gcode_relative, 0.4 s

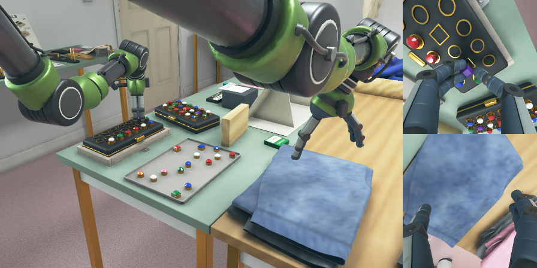R 723 -21 160, 19 6 -98, 91 -39 15, 126, tips 0 -75 146, 12 74 147, -12 74 147. L 545 592 76, 0 0 -100, 44 90 0, 11, tips 0 14 145, 12 -14 146, -12 -14 146. Camera 108 -409 503, 52 74 -42, 82 -57 -1

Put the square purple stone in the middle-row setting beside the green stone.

T2 G91 G1 X-0.4 Y0.1 Z-12.3 A-0.1 B0.1 C-0.7 S0.0
T2 M100 (thumb) 0.0 1.1 1.1
